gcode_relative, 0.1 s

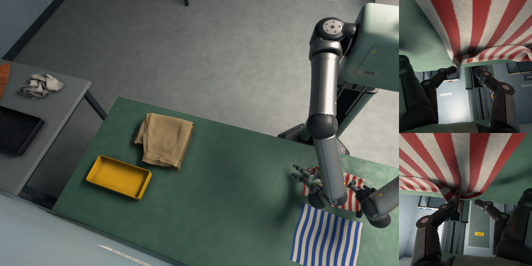R 415 -85 46, -74 7 -67, 5 -99 -16, 34, tips 0 -27 145, 23 103 129, 0 25 146, -23 102 130. L 414 104 44, -75 -6 -66, -6 -99 16, 34, tips 0 27 145, 23 -101 131, 0 -25 147, -23 -102 130. Base. Camera 951 -360 1280, -41 -24 -88, -34 94 -10

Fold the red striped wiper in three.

T1 G91 G1 X0.4 Y-0.5 Z-0.3 A0.0 B0.0 C0.0 S34.0
T2 G91 G1 X0.5 Y0.6 Z0.2 A0.0 B0.0 C0.0 S34.3
